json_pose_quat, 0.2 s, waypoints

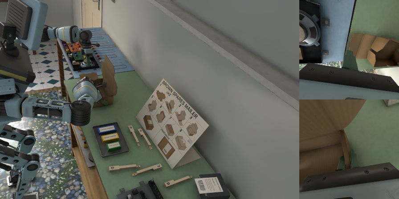R 597 -125 25, 60 -2 -80, -3 -100 0, 9. L 596 243 93, -1 -27 -96, -3 -96 27, 0. Base. Camera 174 -1268 1017, 44 66 -61, 88 -45 14
{"right": {"position": [0.597, -0.125, 0.025], "rotation": [0.005, 0.948, -0.013, 0.318], "gripper": 0.009}, "left": {"position": [0.596, 0.243, 0.093], "rotation": [0.137, 0.991, -0.016, -0.002], "gripper": 0.000}, "base": [0.000, 0.000, 0.000]}

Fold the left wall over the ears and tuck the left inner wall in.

{"right": {"position": [0.596, -0.123, 0.007], "rotation": [0.006, 0.946, -0.014, 0.324], "gripper": 0.008}, "left": {"position": [0.597, 0.243, 0.092], "rotation": [0.137, 0.990, -0.016, -0.003]}}
